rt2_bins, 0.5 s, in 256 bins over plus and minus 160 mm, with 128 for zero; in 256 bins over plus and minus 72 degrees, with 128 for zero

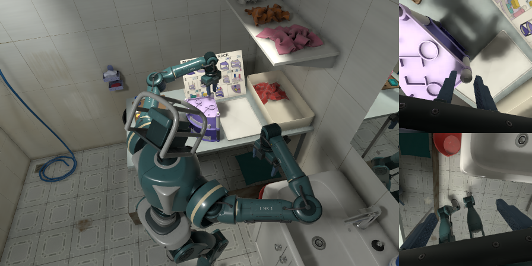R 381 -202 227, 0 0 -100, -18 -98 0, 110. L 542 312 252, 0 0 -100, 100 1 0, 33. Base. Camera -224 -542 1165, 41 54 -74, 75 -66 -6

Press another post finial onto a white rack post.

0 128 128 128 128 128 128 0 71 192 134 127 128 120 179 128 128 128
